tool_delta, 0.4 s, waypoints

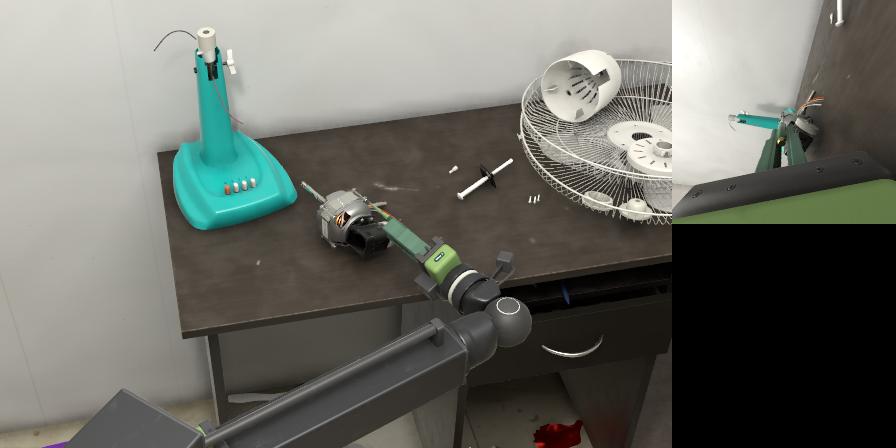R 79 1241 1303, -61 3 79, 32 92 21, 11. Camera 1314, -1 68 73, 100 1 0

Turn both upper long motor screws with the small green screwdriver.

R500501492500500500489
